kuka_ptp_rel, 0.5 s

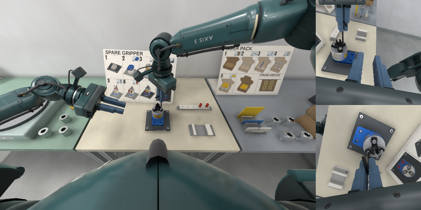R joints 116 13 -114 94 -65 72 126, 436 -13 1024, 0 0 -100, 81 59 0, 4. L joints 50 75 -56 124 -43 50 -67, 350 131 1062, -2 -92 -39, -100 2 0, 20. Torso joints 420. Base. Head 0 48. Camera 108 0 1346, 67 0 -74, 0 -100 0

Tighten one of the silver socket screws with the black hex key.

R: PTP_REL {A1 2.27, A2 -1.26, A3 -2.87, A4 -0.47, A5 2.99, A6 -2.14, A7 24.55}
R: GRIP(0.0)
